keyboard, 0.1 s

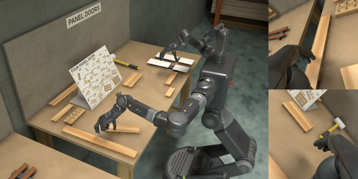R 274 949 1787, 0 100 0, -99 0 11, 96, tips 15 -12 123, 21 106 124, 4 106 125, -13 107 122, -28 104 102. L -145 1025 1091, 0 100 0, 98 0 21, 76, tips 15 -1 125, 24 -92 125, 7 -92 125, -10 -41 66, -21 -39 60. Base. Camera 1100, 1 57 82, 100 -1 0

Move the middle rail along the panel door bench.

L> d3 w3 e4
